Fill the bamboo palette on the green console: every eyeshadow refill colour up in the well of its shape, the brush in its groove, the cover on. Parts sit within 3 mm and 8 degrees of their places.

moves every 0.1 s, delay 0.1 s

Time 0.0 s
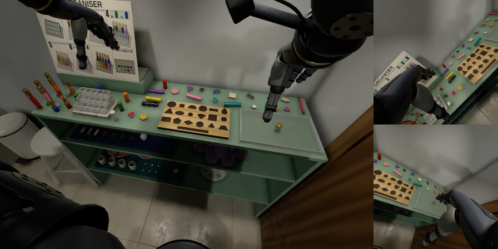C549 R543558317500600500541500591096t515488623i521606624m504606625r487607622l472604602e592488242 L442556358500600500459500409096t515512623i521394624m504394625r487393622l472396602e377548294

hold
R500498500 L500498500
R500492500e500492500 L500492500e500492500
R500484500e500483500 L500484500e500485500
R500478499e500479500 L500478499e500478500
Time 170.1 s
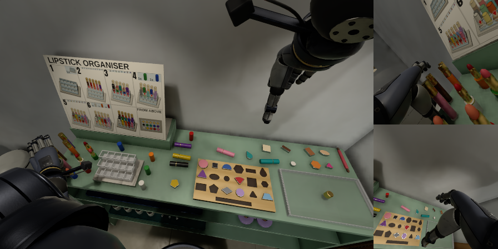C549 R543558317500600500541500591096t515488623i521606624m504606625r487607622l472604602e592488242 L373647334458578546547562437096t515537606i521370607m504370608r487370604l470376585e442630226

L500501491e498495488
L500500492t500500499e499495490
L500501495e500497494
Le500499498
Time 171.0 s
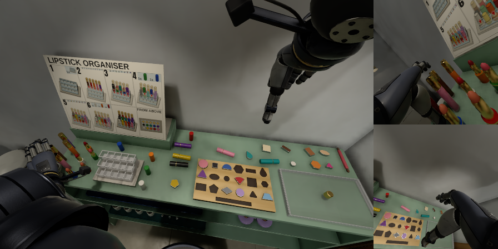C549 R543558317500600500541500591096t515488623i521606624m504606625r487607622l472604602e592488242 L373647330458578546547562437096t514536606i521370607m504370608r487370604l470376585e441628221

L500493500e493497496
L500492500t500500501e493497496
L500494500t500499501e495498498
Le498499499
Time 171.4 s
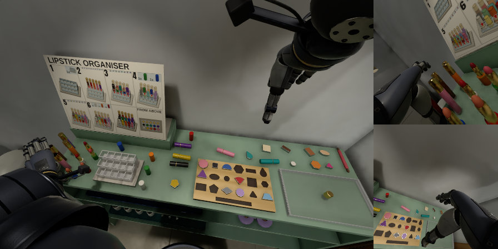C549 R543558317500600500541500591096t515488623i521606624m504606625r487607622l472604602e592488242 L374645330458578546547563437096t515537605i521370607m504370608r487370604l470376585e438627220

hold
hold
L500495497499500498500e491495494
L500491492497500496500e480489487
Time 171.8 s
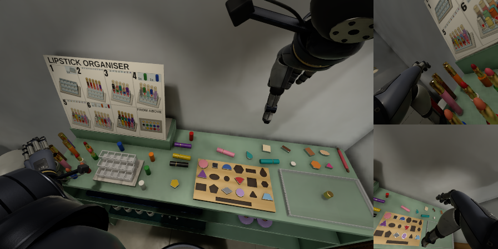C549 R543558317500600500541500591096t515488623i521606624m504606625r487607622l472604602e592488242 L374644330458578546547562437096t515537606i521370607m504370608r487370604l470376585e438626219

L502490486495500493500e470481480
L503491482494500490500e467475477
L504492479493500487500
L504493478492499486500
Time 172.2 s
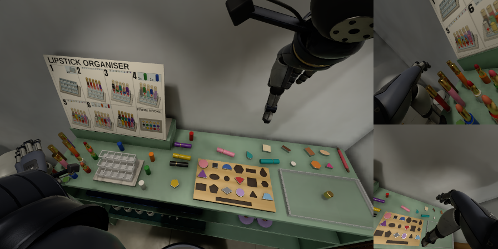C549 R543558317500600500541500591096t515488623i521606624m504606625r487607622l472604602e592488242 L375640323468586540554551433096t515536606i521370607m504370608r487370604l470376585e427619211

L504495477492499486500
L505497477492499485500e481474484
L504498477492499485500e485476486
L504498478493499486500e486475487
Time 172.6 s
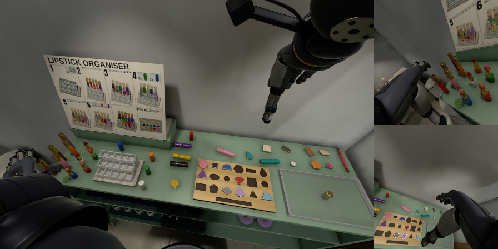C549 R543558317500600500541500591096t515488623i521606624m504606625r487607622l472604602e592488242 L378639313488595529564529429096t515536606i521370607m504370608r487370604l470376585e416607203

L503499481494499488500e488478489
L502500484495498489500e496488493
L502505485496498490500e504498496
L503512485496498490500e510504497
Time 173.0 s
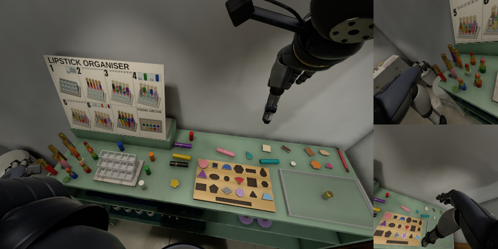C549 R543559317500600500541500591096t515488623i521606624m504606625r487607622l472604602e592488243 L380639304505598520570511429096t515536606i521370607m504370608r487370604l470376585e412599199

L502523488497498492500e511507499
L501532491498499494500e509507500
L501529495
L501519498499500499500
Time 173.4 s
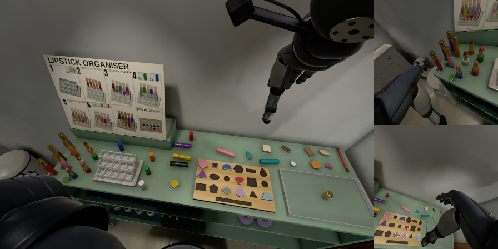C549 R543558317500600500541500591096t515488623i521606624m504606625r487607622l472604602e592488243 L381650299516597517572500430096t515536606i521370607m504370608r487370604l470376585e417601198

L500509500
hold
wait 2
Lt500499501i500501501m500501501
Lt500495505i498506506m500515506r500509505l500500501
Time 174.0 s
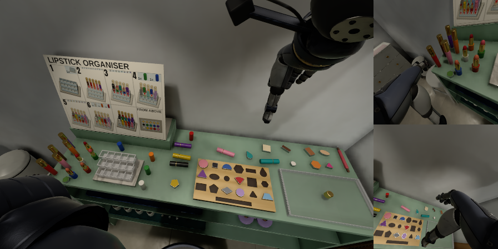C549 R543558317500600500541500591096t515488623i521606624m504606625r487607622l472604602e592488242 L381653299516597516572500430096t515536606i521370607m504370608r487370604l470376585e418602198

Lt501488511i496515512m500558501r500542511l501520516
Lt500481514i495521514m502579478r501580489l505558518
Lt499481512i496519511m502565462r502577465l509580490
Lt501487507r504546456l508562460
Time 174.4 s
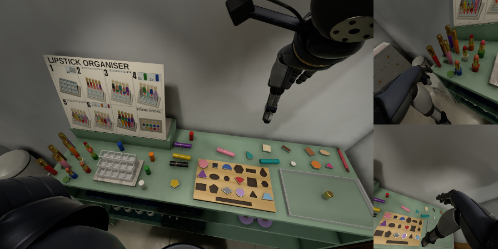C549 R543558317500600500541500591096t515488623i521606624m504606625r487607622l472604602e592488242 L381653299516597516572500430094t515522618i517387620m504439601r486433608l472415605e418602198

Lt500493503l505529460
Lm500502494l501504478
Lr500500497
Lr500500498
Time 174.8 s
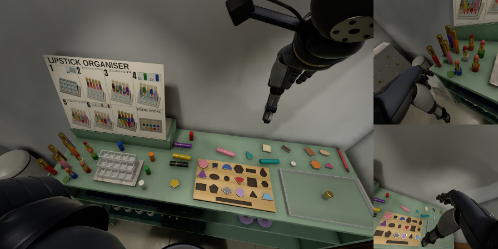C549 R543558317500600500541500591096t515488623i521606624m504606625r487607622l472604602e592488242 L381653299516597516572500430072t515513623i515395624m506456576r490460570l478461562e418602198

Lr500500498l501500498
Lr500500498
Lr500500498
Lr500500498
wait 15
L500494500t500495502i500511502
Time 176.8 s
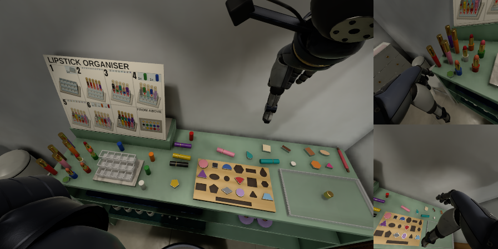C549 R543558317500600500541500591096t515488623i521606624m504606625r487607622l472604602e592488242 L381653299516597516572500430072t515512623i515395624m506456575r490460567l479461559e418602198

L500488502t500489502i500518502
L501483505t500489501
L502480509t500488500i500511500
L502478513t500491500i500510500
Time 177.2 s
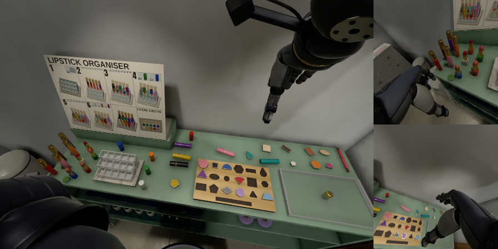C549 R543558317500600500541500591096t515488623i521606624m504606625r487607622l472604602e592488242 L381647301516597516572500430052t515501625i515412626m506456575r490460567l479461559e416601198

L502479517t500489500i500511500
L503484521t500489500i500511500
L504490524t500490500i500505500
L504497522t500491500i500504500
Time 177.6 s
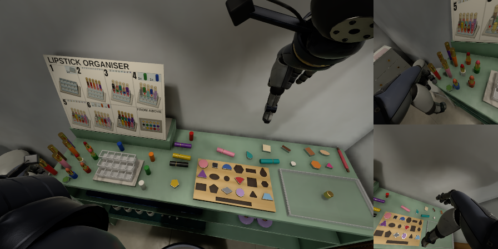C549 R543558317500600500541500591096t515488623i521606624m504606625r487607622l472604602e592488242 L382639309516597516572500430033t515488625i515424626m506456575r490460567l479461559e409602204

L503504517t500501500i500503500r500500499
L502509512t500497499i500509498m500500497r500500497l500500499
L501511508t500496500i500501500m501500500r500500499l500500501
L501513504t500495499i500503499m501500500l500499500
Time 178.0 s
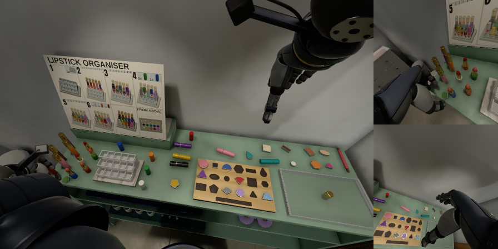C549 R543558317500600500541500591096t515488623i521606624m504606625r487607622l472604602e592488242 L384641316516597516572500430026t515484624i516430625m506456573r490460565l479461559e406606211

L500514501t500498500i500497501m500500502r500500501l500500501
L500515500t500499500
L500515500
L500514500i499499500
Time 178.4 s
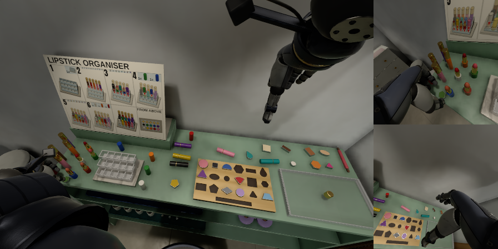C549 R543558317500600500541500591096t515488623i521606624m504606625r487607622l472604602e592488242 L384648316516597516572500430023t515480624i516428626m506456575r490460566l479461560e408609212

L500513499
L500512500
L501510500
L500506500
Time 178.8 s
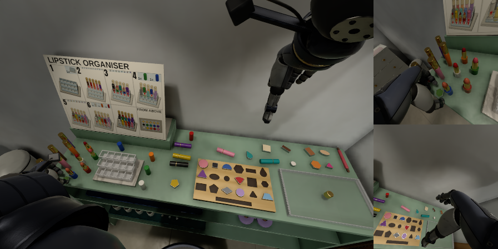C549 R543558317500600500541500591096t515488623i521606624m504606625r487607622l472604602e592488242 L384654317516597516572500430023t515480624i515427626m506456575r490460566l479461560e410611212

hold
hold
hold
L500506500t500495500i500506500
L499511500
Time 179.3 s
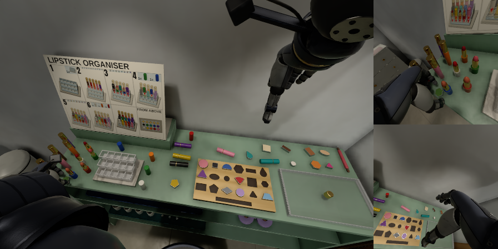C549 R543558317500600500541500591096t515488623i521606624m504606625r487607622l472604602e592488242 L384655316516597516572500430023t515480624i515427626m506456575r490460566l479461560e411611212

L499508500i500506500
L500503499t499496500i500506500
Lt499496500i500506500
Lt500496500i501506500
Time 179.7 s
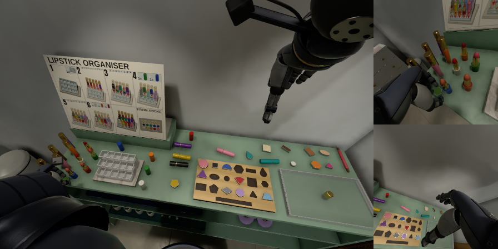C549 R543558317500600500541500591096t515488623i521606624m504606625r487607622l472604602e592488242 L383658316516597516572500430015t515475624i515434626m506456575r490460566l479461560e412612213

Lt500496500i501507500
Lt500498500i500504499
Lt501494498i501507497m500500497r500500498l500500498
L500500500t501493498r500500497l501500497
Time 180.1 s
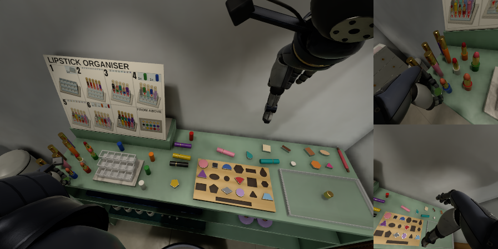C549 R543558317500600500541500591096t515488623i521606624m504606625r487607622l472604602e592488242 L383658316516597516572500430011t515473625i516438626m506456575r490460566l479461560e412612212

L500498500t501490498i501508498m500500497
L500490500m500500497r500500497l501499497
L500481500t501492498m500500497r500500497
L501473500m500500497l500500498
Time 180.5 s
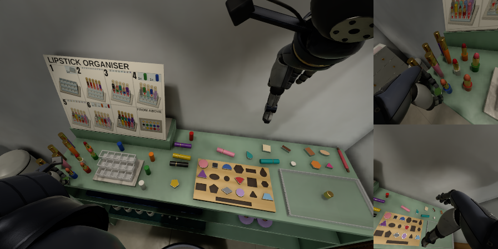C549 R543558317500600500541500591096t515488623i521606624m504606625r487607622l472604602e592488242 L383656316516597516572500430009t515472624i515439626m506456571r490460563l479461557e411612212

L501468501500502500500m500500497r500499497l500500498
L504467501500505500500
L507471500500507500500m500500497l500499499e488489499
L510482500500510500500e497498501
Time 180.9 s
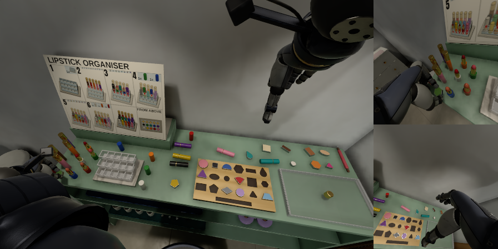C549 R543558317500600500541500591096t515488623i521606624m504606625r487607622l472604602e592488242 L384643316516597516569500428010t515472624i515439626m506456568r490459559l479460554e406607212

L513492501500513500500e504504502
L514498501500515500500e506506502
L514500501500515500500
L516500501500515499500
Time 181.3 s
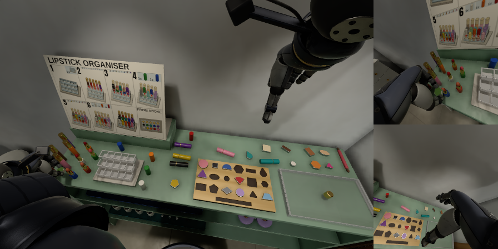C549 R543558317500600500541500591096t515488623i521606624m504606625r487607622l472604602e592488242 L389638317518597512555500416010t515472624i515439626m506456566r490459559l478460553e406608212

L517500500500516499500e498498501
L519500500500518500500e502505504
L521500501500519500500e497501504
L522500502500518500500e491494503
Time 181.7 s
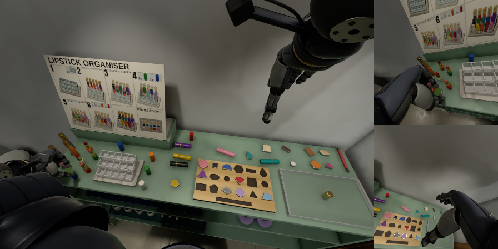C549 R543558317500600500541500591096t515488623i521606624m504606625r487607622l472604602e592488243 L397638317521597507532500405010t515472624i515439626m506456566r490459559l478460553e406607213

L522500502500518500500e489492503
L523500501500519499500e492498506
L525500501500519499500e499508510
L527500501500518500500e499508511
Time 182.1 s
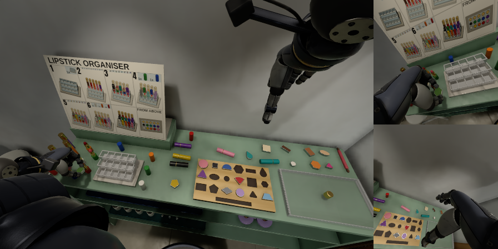C549 R543559317500600500541500591096t515488623i521606624m504606625r487607622l472604602e592488243 L407638317522597501504500400010t515472624i515439626m506456566r490459559l478460553e402606215

L528500501500518500500e494502510
L529500501500519500500
L531500500500519499500
L533501500500518499500
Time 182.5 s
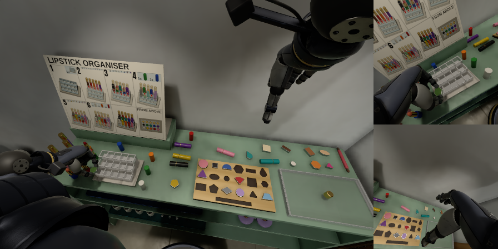C549 R543558317500600500541500591096t515488623i521606624m504606625r487607622l472604602e592488242 L419638317521598495476500403010t515472624i515439626m506456566r490459559l478460553e399607219

L536501501500518500500
L540501501500519500500
L539501500500517500500
L524500500500510499500
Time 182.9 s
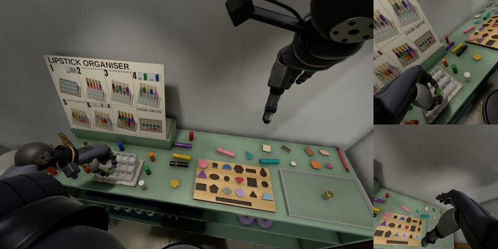C549 R543558317500600500541500591096t515488623i521606624m504606625r487607622l472604602e592488242 L435639317519598489449500414010t515472624i515439626m506456566r490459559l478460553e395608228

L508499500
hold
L499500499500500500500
L503500500500501500500
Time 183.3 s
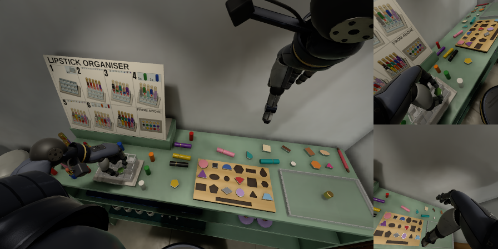C549 R543558317500600500541500591096t515488623i521606624m504606625r487607622l472604602e592488242 L442639317518597487442500419010t515472624i515439626m506456566r490459559l478460553e394608232

L523501500500508500500
L543501500500515500500
L552502500500516500500
L554502500500515500500e506515542
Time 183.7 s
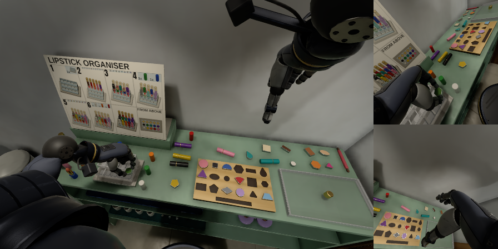C549 R543558317500600500541500591096t515488623i521606624m504606625r487607622l472604602e592488243 L451639317517597485432500426010t515472624i515439626m506456566r490459559l478460553e392610239

L555502499500514500500e513518543
L555501498500512499500e518518542
L554502498500510499500e524519539
L554502498500509499500t499492499r500499499l500500499e532521536
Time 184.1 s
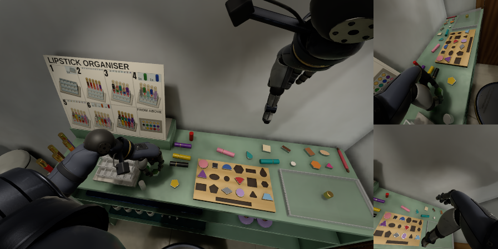C549 R543558317500600500541500591096t515488623i521606624m504606625r487607622l472604602e592488242 L475640317513597481418499442010t515472624i515439626m506456566r490459559l478460553e397617258

L555502498500508499500e538522533
L555503498501507500500e543520529
L555503498501506500500e545517524
L555503497500505499500t502492498e547514520
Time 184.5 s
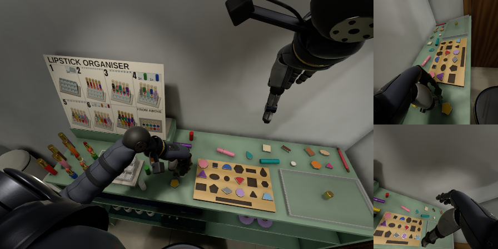C549 R543558317500600500541500591096t515488623i521606624m504606625r487607622l472604602e592488242 L499642316510597480412499453010t514472625i515439626m506456566r490458558l478460553e413626273

L554503497500504499500e547512517
L553503497500503499500e547509514
L553504497500503499500e547506512
L554505497e545502512
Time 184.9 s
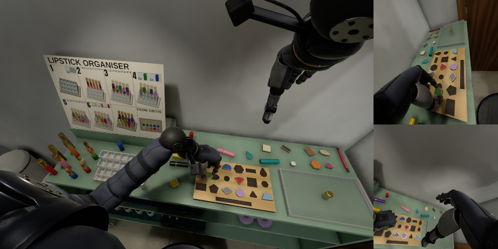C549 R543558317500600500541500591096t515488623i521606624m504606625r487607622l472604602e592488242 L523643315509597479409500459010t515472625i515439626m506456566r490458558l478460553e434631281

L554505497501502500500e537495521
L554505497e530488530
L553506498e528484533
L551508498500500499500e529483530
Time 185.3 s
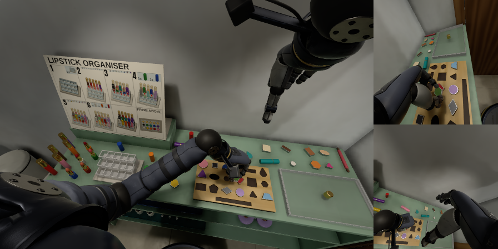C549 R543558317500600500541500591096t515488623i521606624m504606625r487607622l472604602e592488243 L547646314507598479407499463010t515472625i515439626m506456566r490458558l478460553e451629291

L548510498e533487517
L543511498
L530511498
L516511499
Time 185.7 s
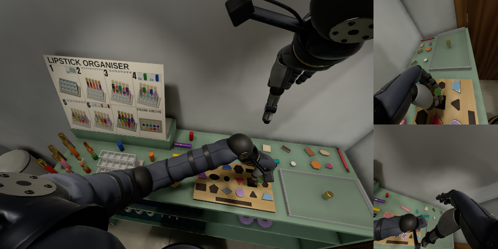C549 R543559317500600500541500591096t515488623i521606624m504606625r487607622l472604602e592488242 L568650313507598479407499463010t515472625i515439626m506456566r490458558l478460553e466623298

L506508499
hold
L499500500
hold
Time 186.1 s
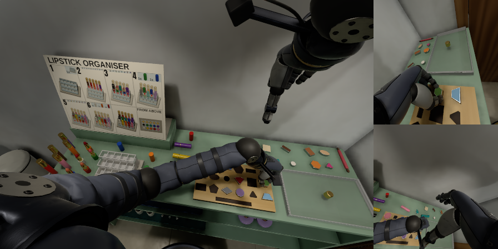C549 R543558317500600500541500591096t515488623i521606624m504606625r487607622l472604602e592488242 L573653312508597479407500463010t515472625i515439626m506456566r490458558l478460553e470623297

hold
L500501500
L501502501500499500500
L501503501
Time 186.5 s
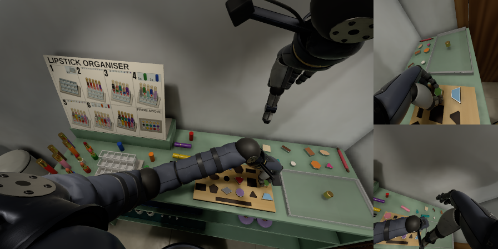C549 R543558317500600500541500591096t515488623i521606624m504606625r487607622l472604602e592488242 L573653313508597479407500463010t515472625i515439626m506456566r490458558l478460553e469623297

L500503500500499500500
hold
hold
L500500500
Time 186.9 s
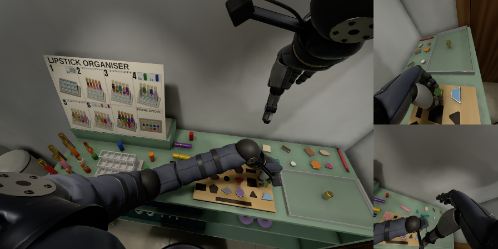C549 R543558317500600500541500591096t515488623i521606624m504606625r487607622l472604602e592488242 L573654313508597479408500461010t515472625i515439626m506456566r490458558l478460553e469623297

hold
Lt501494499i501506499
Lt500498500i500502500
Lt500501500i500499500
Lt500502500i500498500
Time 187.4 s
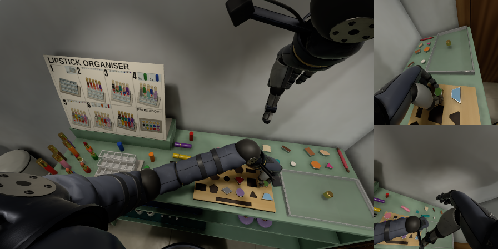C549 R543558317500600500541500591096t515488623i521606624m504606625r487607622l472604602e592488242 L573654313508597479408500461011t515473625i515439626m506456566r490458558l478460553e470623297

Lt500503499i500496499
Lt500504500i499495500
Lt500504500i499493500m500500502r500500502l500500502
Lt501500500m500499504
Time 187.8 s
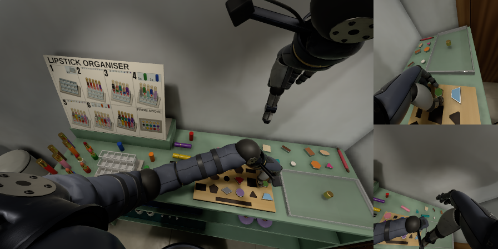C549 R543558317500600500541500591096t515488623i521606624m504606625r487607622l472604602e592488242 L573655313508597479408500461016t515476625i515435626m506456566r490458558l478460553e469623297

Lt500499500m500499504r500502506l501501505
Lt500498500i500499499m500499504r500501505
Lm500500502r500501505l501501504
Lm500500502l500500502
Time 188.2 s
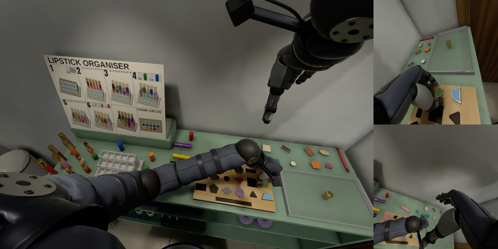C549 R543558317500600500541500591096t515488623i521606624m504606625r487607622l472604602e592488242 L573654313508597479408500461018t515476625i515430625m506455570r490460564l479461557e469623297

Li500501500m500500502l500500502
hold
hold
L495494500t500509499i500492500m500501501
L486489500501500500500t500511499i500491500
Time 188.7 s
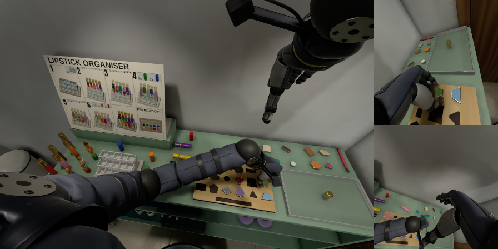C549 R543558317500600500541500591096t515488623i521606624m504606625r487607622l472604602e592488242 L573654313508597479408500461018t515476625i515431625m507455572r490460566l479461560e469623297

L472489500502500501500t500508500m500501501
L459491500503500501500m500501501
L450494500503501501500
L447495500503501502500
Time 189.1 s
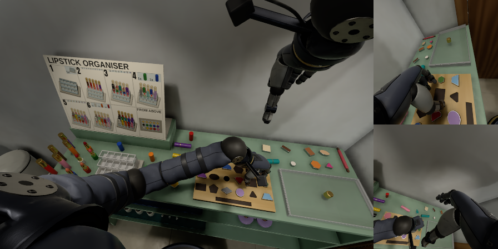C549 R543558317500600500541500591096t515488623i521606624m504606625r487607622l472604602e592488242 L559650313508598483408501461031t515485624i515422625m507457574r490460566l479461560e459625297

L447497500503500502500
L447499500503500502500
L446500500503501502500
L446500500504501502500
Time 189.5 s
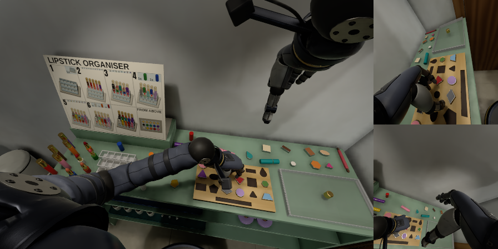C549 R543558317500600500541500591096t515488623i521606624m504606625r487607622l472604602e592488242 L535649313506599488408501462031t515485625i515422625m507457574r490460566l479461560e437625296

L447501500504500502500
L447502500503500502500
L447504499503501502500
L448505500503501502500
